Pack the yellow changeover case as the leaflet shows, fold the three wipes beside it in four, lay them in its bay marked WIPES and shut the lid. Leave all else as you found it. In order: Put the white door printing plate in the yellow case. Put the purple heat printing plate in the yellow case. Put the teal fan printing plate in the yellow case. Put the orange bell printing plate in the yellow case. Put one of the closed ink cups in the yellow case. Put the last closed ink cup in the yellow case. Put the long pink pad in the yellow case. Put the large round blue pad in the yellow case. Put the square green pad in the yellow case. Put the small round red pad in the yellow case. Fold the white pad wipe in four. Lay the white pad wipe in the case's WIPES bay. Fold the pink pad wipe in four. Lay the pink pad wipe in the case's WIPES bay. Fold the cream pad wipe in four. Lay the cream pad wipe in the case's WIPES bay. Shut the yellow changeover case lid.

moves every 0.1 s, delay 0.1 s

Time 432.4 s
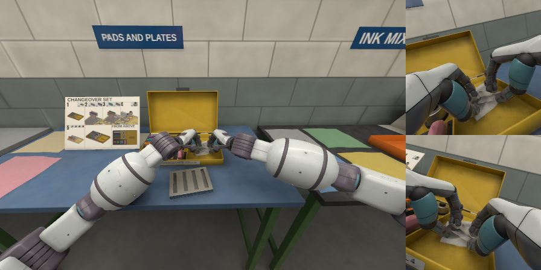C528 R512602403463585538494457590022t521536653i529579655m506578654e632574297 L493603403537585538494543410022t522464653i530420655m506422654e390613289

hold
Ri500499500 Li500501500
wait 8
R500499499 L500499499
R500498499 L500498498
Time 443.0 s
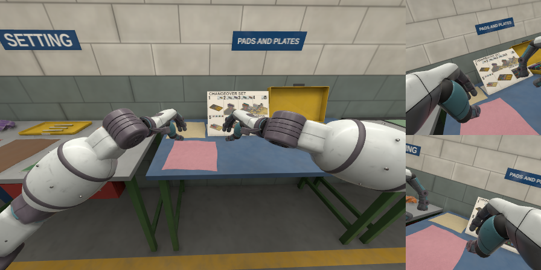C528 R528570382463581545494449586025t521535653i530580655m506581655e650559280 L477570382537581545494551414026t521465653i530419654m506419654e371600283

B497513500
B498511500
B498510500
B499508500
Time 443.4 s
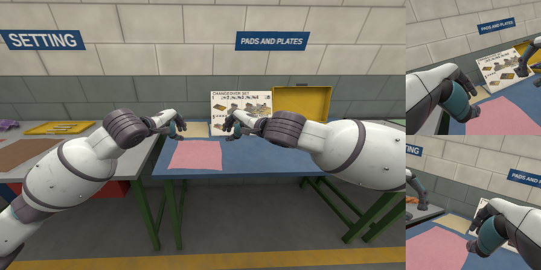C528 R528570382463581545494449586025t521535653i530580655m506581655e650559281 L477570382537581545494551414026t521465653i530419654m506419654e371600283

B499506500
B499505500
hold
hold
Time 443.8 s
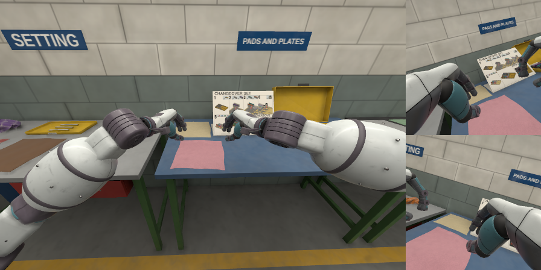C528 R528570382463581545494449586025t521535653i530580655m506581655e650559280 L477570382537581545494551414026t521465653i530419654m506419654e372600283

hold
hold
R499502500 L500502501
R498504501500499499500 L499504501500501501500
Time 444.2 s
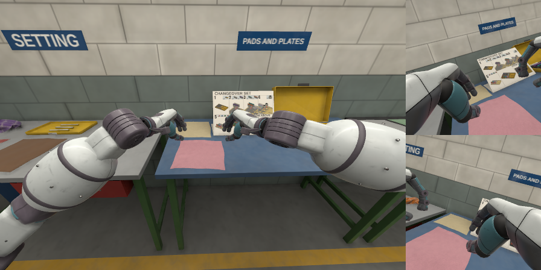C528 R528570382463581545494449586025t521535653i530580655m506581655e650559280 L477570382537581545494551414026t521465653i530419654m506419654e371600283

R496508502500499497500 L499509502500501503500
R495512503500498496500 L498513504500501504500
R494518503499498495500 L498518505499502505500
R493521504499497494500 L497520506499503506500
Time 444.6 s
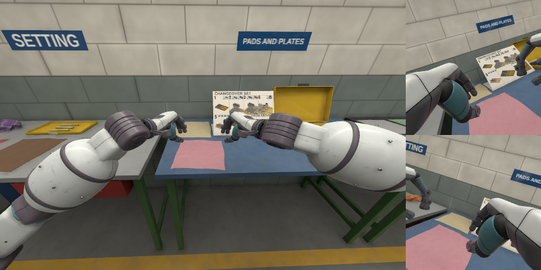C528 R527574383465583544490450586025t521535653i530580655m506581655e649560283 L477574383534583545490550414026t521465653i530419654m506419654e371601282

R491522504500497493500 L497522506500503506500
R491522504500497493500e493502509 L498523506500503506500
R491523504499497493500 L498523506499503507500
R491522504499496494500 L497522507499503507500
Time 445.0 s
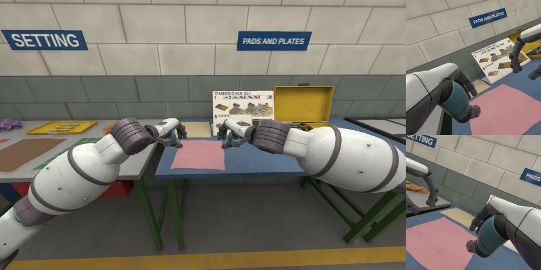C528 R524582384471586543482451586025t521535653i530580655m506581655e646562285 L476583385529586543482548414026t521465653i530419654m506419654e370601281

R491523504500496494500 L497523507500503507500
R492523504500497493500 L497523506500503506500e498498498
R492523504499497493500 L498523506499503506500e497497499
R491521503499497494500 L498522506499503506500
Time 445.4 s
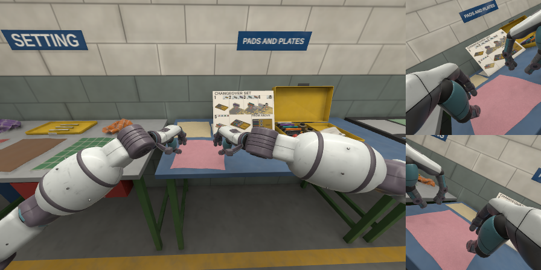C528 R520593386479589540472455585025t521535653i530580655m506581655e641564290 L474594388521589541473545415026t521465653i530419654m506419654e369600280

R493519503500497495500 L498520505500502505500
R495516502500498496500e494501506 L498515503500501504500
R497512501500499497500 L499512502
R498508501 L499509501500501501500
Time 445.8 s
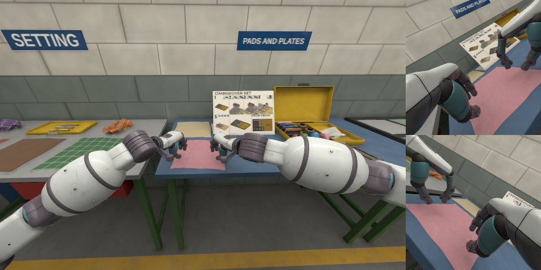C528 R517601387483590539466457584025t521535653i530580655m506581655e639565293 L473601390516591539467542415026t521465653i530419654m506419654e369601280

R499508500 L500508500
R500507500 L500506500
R500506500 L500506500
R500505500 L500506500
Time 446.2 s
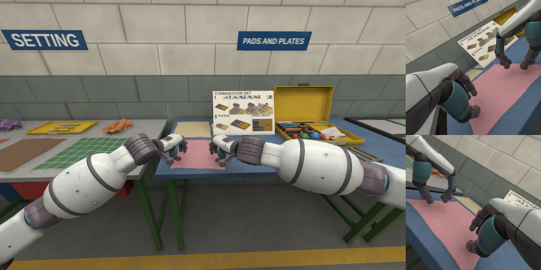C528 R517604387484591539466458584025t521535653i530580655m506581655e639566293 L473604390516591539467542416026t521465653i530419654m506419654e369602279

R500504500 L500505500
R500504500 L500504500
R500503500
L500502500
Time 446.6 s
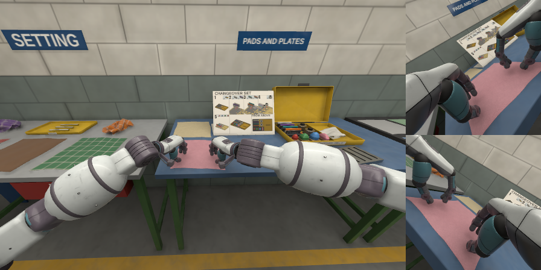C528 R517605387484591539466458584025t521535653i530580655m506581655e638568292 L473606390516591539467542416025t521465653i530419654m506419654e369603278

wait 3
R500502500 L500501500t500501501
R500502499 L500501499
R500502497t501499501 L500501497
R500502496 L500501494
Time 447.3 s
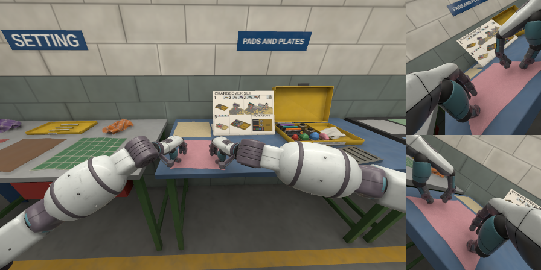C528 R517606387484591539466458584024t521536653i530580655m506581655e639568292 L473606390516591539467542416024t521463653i530419654m506419654e369603278

R500502494 L501501492
R500501492t501496501 L500501491t500503501
R500501492t501495501 L500501490t501504501
R500501492 L500501489
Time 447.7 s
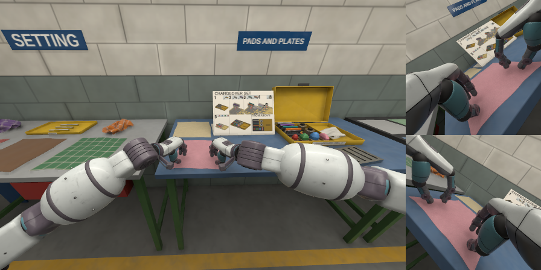C528 R517606384484590539466457584022t522538653i530580655m506581655e640568291 L473606386516591539467543416023t521462653i530419654m506419654e367603276

R500502492t500494501 L501501489t501505501
R500502492 L500501489
R500501492t500493501e503497498 L500502489e495497495
R500501492t500492501 L500502489t500506500
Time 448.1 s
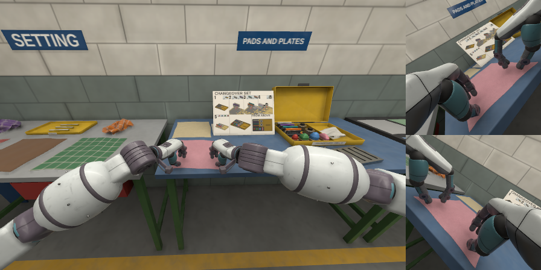C528 R517606382484590539466457584022t522539653i530580655m506581655e640569290 L473606382516590540467543416023t521463653i530419654m506419654e366604274

R499501492t500492501 L500501489
R500502492t500493501 L500502490
R500502493t500493501 L500502492t500506501
R500502495t500492501 L500502493
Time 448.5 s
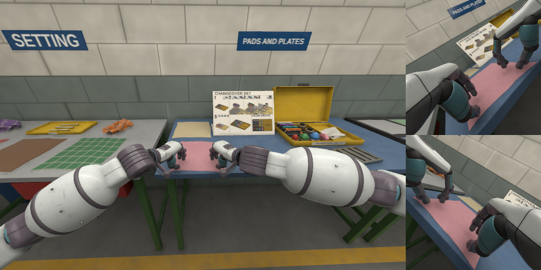C528 R517606378484590540466457584024t521537653i530580655m506581655e642568289 L473607377516590540467543416024t521463652i530419654m506419654e364603271

R500502496 L500501495
Lt500507502
hold
R500502499
